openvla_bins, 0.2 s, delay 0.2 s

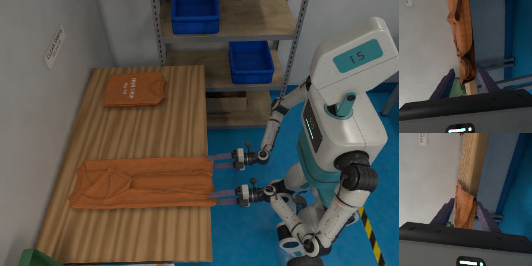R 56 147 1581, -99 11 11, 15 64 76, 63. L 60 302 1451, -99 11 11, 16 64 75, 62. Base. Camera 2071, -2 -64 -76

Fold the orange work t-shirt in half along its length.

128 126 126 128 128 128 83 128 127 127 128 128 128 82 128 128 128
